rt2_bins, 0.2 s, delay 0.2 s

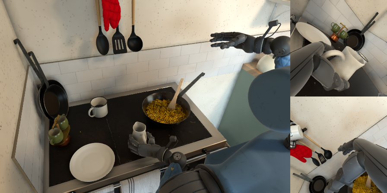R 514 -152 491, 30 93 -20, 94 -33 -9, 96, tips 17 -13 122, 29 106 124, 6 107 125, -18 107 121. L 489 193 61, 98 -1 -20, -2 -100 0, 68, tips 17 -6 124, 28 -90 125, 6 -92 125, -16 -90 121. Camera -94 414 803, 73 -30 -62, -36 -93 3

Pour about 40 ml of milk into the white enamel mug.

0 128 128 128 128 128 128 0 128 128 128 128 128 128 128 128 128 128 128 128 128 128 128 128 128 128 117 129 114 128 128 125 128 128 133 128 128 125 128
